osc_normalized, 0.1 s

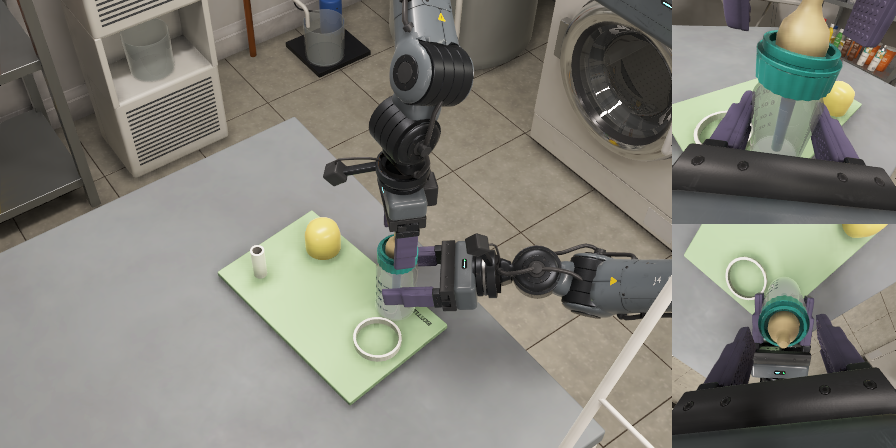R 517 22 970, 0 0 -100, -44 -90 0, 68. L 522 18 882, 75 -64 -17, -65 -76 0, 62. Camera 1011 632 1891, -36 -56 -75, -83 56 -3

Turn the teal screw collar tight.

[-0.002, -0.029, 0.077, 0.004, -0.031, 0.105, -0.46, 0.000, 0.000, 0.000, 0.000, 0.000, 0.000, -0.10]
